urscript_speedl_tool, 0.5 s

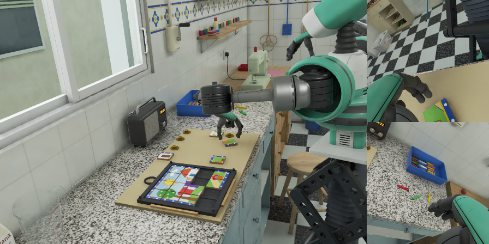R 506 306 1484, 0 100 0, -73 0 68, 96, tips 15 -12 123, 21 106 124, 4 106 125, -13 107 122, -28 104 102. L 155 587 1325, 0 100 0, -99 0 -17, 63, tips 15 -8 124, 24 -85 125, 6 -86 125, -10 -40 66, -22 -39 59. Base. Camera 638, -3 36 93, 100 8 0

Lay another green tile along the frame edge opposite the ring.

speedl(in_tool([0.000, 0.000, 0.000, 0.00, 0.00, 0.00]), a=5) # right
rq_move(0) # right
set_thumb([0.000, 0.000, 0.000]) # right
set_index([0.000, 0.000, 0.000]) # right
set_middle([0.000, 0.000, 0.000]) # right
set_ring([0.000, 0.000, 0.000]) # right
set_little([0.000, 0.000, 0.000]) # right
speedl(in_tool([-0.002, -0.002, 0.049, 0.01, -0.01, 0.02]), a=5) # left
rq_move(87) # left
set_thumb([0.000, 0.000, 0.000]) # left
set_index([0.000, 0.000, 0.000]) # left
set_middle([0.000, 0.000, 0.000]) # left
set_ring([0.000, 0.000, 0.000]) # left
set_little([0.000, 0.000, 0.000]) # left
set_base([0.000, 0.000, 0.000])
